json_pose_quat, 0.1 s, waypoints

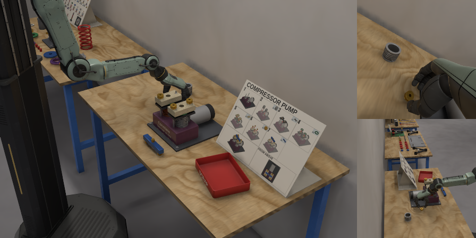R 439 405 48, 0 1 -100, 84 55 0, 38, tips 19 27 149, 31 85 150, 8 85 150, -14 49 79. Base. Camera 1029 -1315 1103, -27 80 -54, 95 31 -1
{"arm": {"position": [0.439, 0.405, 0.048], "rotation": [0.001, -0.477, -0.879, -0.002], "gripper": 0.038, "thumb": [0.019, 0.027, 0.149], "index": [0.031, 0.085, 0.150], "middle": [0.008, 0.085, 0.150], "ring": [-0.014, 0.049, 0.079]}, "base": [0.000, 0.000, 0.000]}

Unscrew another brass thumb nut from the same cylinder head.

{"arm": {"position": [0.439, 0.406, 0.090], "rotation": [-0.002, -0.541, -0.841, 0.001], "thumb": [0.020, 0.028, 0.149], "index": [0.031, 0.085, 0.151]}, "base": [-0.001, 0.000, 0.000]}
